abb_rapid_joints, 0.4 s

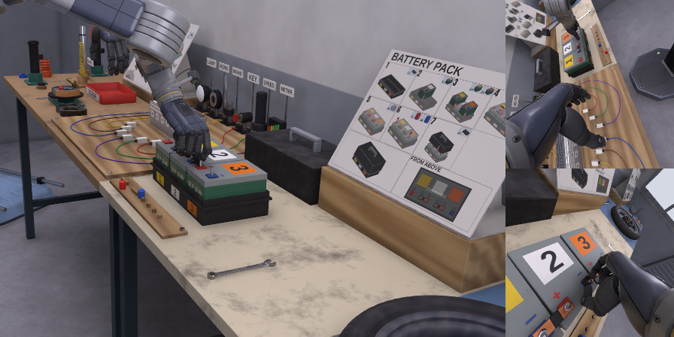R joints 26 66 -109 83 42 -97 140, 474 -183 103, 0 0 -100, 32 -95 0, 7, tips 18 31 106, 18 60 107, 7 45 63, -10 43 56, -22 42 51. L joints 68 68 -80 99 85 -88 -47, 420 270 251, -7 25 -97, -25 93 26, 85, tips 15 3 124, 21 -97 125, 4 -97 125, -12 -98 122, -27 -94 107. Torso joints 685. Base. Camera -91 -1344 534, 50 80 -32, 86 -51 6
T_ROB_R: MoveAbsJ [26.1,65.8,-109.2,83.2,42.0,-97.5,139.8], vmax, fine, tool0;
T_ROB_R: g_MoveTo 6.8;
T_ROB_R: Set_thumb [17.9,31.0,105.6];
T_ROB_R: Set_index [18.4,60.4,107.2];
T_ROB_R: Set_middle [6.5,45.2,62.7];
T_ROB_R: Set_ring [-10.0,43.1,55.6];
T_ROB_R: Set_little [-21.8,41.5,50.8];
T_ROB_L: MoveAbsJ [68.1,67.8,-79.8,99.0,85.3,-87.8,-47.1], vmax, fine, tool0;
T_ROB_L: g_MoveTo 84.7;
T_ROB_L: Set_thumb [15.1,3.0,124.3];
T_ROB_L: Set_index [21.1,-96.5,125.3];
T_ROB_L: Set_middle [3.8,-97.0,125.3];
T_ROB_L: Set_ring [-12.5,-97.6,121.7];
T_ROB_L: Set_little [-27.4,-94.5,107.2];
Set_torso [684.6];
Set_base [0.0,0.0,0.0];

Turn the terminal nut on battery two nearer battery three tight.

T_ROB_R: MoveAbsJ [34.0,73.2,-120.8,95.6,33.3,-80.2,123.4], vmax, fine, tool0;
T_ROB_R: g_MoveTo 7.2;
T_ROB_R: Set_thumb [17.9,31.6,105.6];
T_ROB_R: Set_index [17.2,62.6,108.1];
T_ROB_R: Set_middle [6.6,44.7,65.1];
T_ROB_R: Set_ring [-10.0,42.2,57.5];
T_ROB_R: Set_little [-21.6,41.0,52.8];
T_ROB_L: MoveAbsJ [68.2,67.8,-79.7,99.1,85.4,-87.9,-47.1], vmax, fine, tool0;
T_ROB_L: g_MoveTo 85.2;
T_ROB_L: Set_thumb [15.2,3.4,123.6];
T_ROB_L: Set_index [21.2,-96.7,125.2];
T_ROB_L: Set_middle [3.7,-97.0,125.0];
T_ROB_L: Set_ring [-12.4,-97.7,121.6];
T_ROB_L: Set_little [-28.2,-97.4,105.8];
Set_base [0.0,-0.2,0.0];
